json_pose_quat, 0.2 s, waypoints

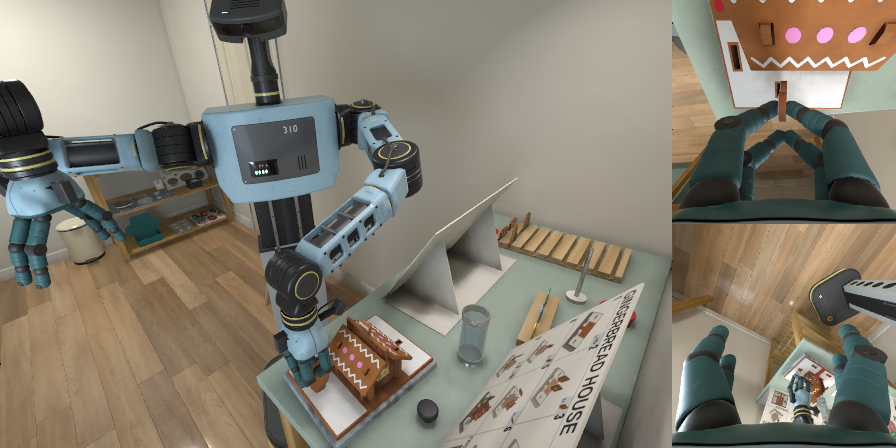R 383 -361 363, 0 0 -100, -86 50 0, 112, tips 19 -66 131, 19 66 131, -19 66 131, -19 -66 131. L 503 -35 96, -1 -1 -100, 93 37 -2, 2, tips 19 7 131, 19 -10 132, -19 -5 130, -19 7 130. Base. Camera 919 -50 606, -87 19 -45, 25 96 -8
{"right": {"position": [0.383, -0.361, 0.363], "rotation": [0.001, 0.498, -0.867, 0.000], "gripper": 0.112, "thumb": [0.019, -0.066, 0.131], "index": [0.019, 0.066, 0.131], "middle": [-0.019, 0.066, 0.131], "ring": [-0.019, -0.066, 0.131]}, "left": {"position": [0.503, -0.035, 0.096], "rotation": [0.003, -0.563, -0.827, 0.008], "gripper": 0.002, "thumb": [0.019, 0.007, 0.131], "index": [0.019, -0.010, 0.132], "middle": [-0.019, -0.005, 0.130], "ring": [-0.019, 0.007, 0.130]}, "base": [0.000, 0.000, 0.000]}

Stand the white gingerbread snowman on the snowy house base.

{"left": {"position": [0.502, -0.034, 0.095], "gripper": 0.000, "thumb": [0.019, -0.001, 0.127], "index": [0.019, 0.007, 0.124], "middle": [-0.019, 0.007, 0.125], "ring": [-0.019, -0.005, 0.124]}}
